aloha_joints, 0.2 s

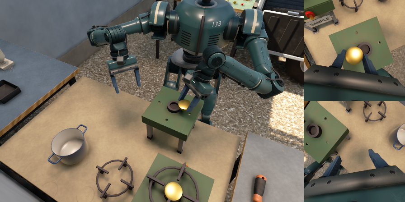R joints 71 62 -48 115 -92 94 10, 454 -256 251, 30 24 -92, 62 -78 0, 84. L joints 73 15 -55 100 -113 101 22, 477 -12 236, 25 -31 -92, -77 -64 1, 51. Torso joints 353. Base. Camera 990 -11 803, -65 -17 -74, -24 97 -2
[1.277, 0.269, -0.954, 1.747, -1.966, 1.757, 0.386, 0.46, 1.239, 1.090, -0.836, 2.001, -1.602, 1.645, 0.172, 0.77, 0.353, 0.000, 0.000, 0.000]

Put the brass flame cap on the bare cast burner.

[1.302, 0.167, -0.996, 1.703, -1.997, 1.740, 0.430, 0.37, 1.239, 1.089, -0.836, 2.001, -1.602, 1.646, 0.174, 0.77, 0.353, 0.000, 0.000, 0.000]
